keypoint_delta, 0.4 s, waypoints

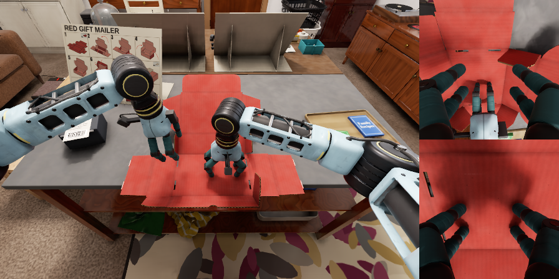R 45 514 329, 0 100 0, -100 0 -1, 61, tips 19 -38 131, 19 39 131, -19 40 131, -19 -39 131. L -108 410 339, 17 98 6, 0 -6 100, 62, tips 19 39 131, 19 -39 131, -19 -39 132, -19 39 131. Base. Head 0 49. Camera 1311, 0 75 66, 100 0 0

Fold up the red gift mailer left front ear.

R500510499509500501492500501t500497500i500506501m500498500r500500500 L368528424585457518586472519t500501500i500499500m500500500r500500500 B500500500
